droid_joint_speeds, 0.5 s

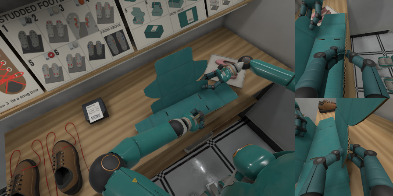R joints 46 52 -33 76 122 -60 19, 552 -173 905, 20 88 -44, 97 -25 -6, 0, tips 0 -6 145, 12 11 146, -12 5 145. L joints 96 55 -106 117 70 -7 86, 404 -32 912, 12 -78 -62, -97 3 -23, 0, tips 0 9 145, 12 -4 144, -12 -5 147. Torso joints 476. Base. Camera 203 299 1636, 51 -19 -84, -48 -87 -10

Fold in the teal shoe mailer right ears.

[0.10, -0.08, -0.12, -0.23, -0.01, -0.07, 0.24, 1.00, 0.000, 0.000, 0.000, 0.000, 0.002, 0.000, 0.000, 0.000, 0.000, 0.66, -0.58, -1.05, -0.39, -0.02, 1.01, 0.76, 1.00, 0.000, 0.000, 0.000, 0.000, 0.000, 0.000, 0.000, 0.000, 0.000, 0.000, 0.000, 0.000, 0.000]
